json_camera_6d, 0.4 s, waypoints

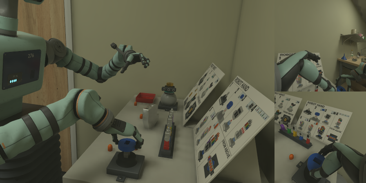R -31 157 649, 5 72 69, 99 7 -14, 49, tips 13 8 104, 17 70 105, 3 70 105. L -15 -92 813, -21 67 -71, -86 23 47, 81, tips 13 10 103, 18 -89 104, 3 -89 105. Base. Camera 411, 4 -96 -26
{"right": {"position": [-0.031, 0.157, 0.649], "rotation": [0.151, -0.685, 0.712, 0.987, 0.069, -0.143], "gripper": 0.049, "thumb": [0.013, 0.008, 0.104], "index": [0.017, 0.070, 0.105], "middle": [0.003, 0.070, 0.105]}, "left": {"position": [-0.015, -0.092, 0.813], "rotation": [-0.474, -0.703, -0.530, -0.856, 0.226, 0.466], "gripper": 0.081, "thumb": [0.013, 0.010, 0.103], "index": [0.018, -0.089, 0.104], "middle": [0.003, -0.089, 0.105]}, "base": [0.000, 0.000, 0.000]}

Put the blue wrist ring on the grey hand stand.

{"right": {"position": [-0.032, 0.181, 0.655], "rotation": [0.140, -0.684, 0.716, 0.989, 0.060, -0.137], "gripper": 0.034, "thumb": [0.014, 0.029, 0.102], "index": [0.017, 0.056, 0.104], "middle": [0.004, 0.062, 0.104]}, "left": {"position": [-0.015, -0.092, 0.813], "rotation": [-0.474, -0.704, -0.529, -0.856, 0.226, 0.465], "gripper": 0.081, "thumb": [0.013, 0.010, 0.103], "index": [0.018, -0.089, 0.104], "middle": [0.003, -0.089, 0.105]}, "base": [0.000, 0.000, 0.000]}
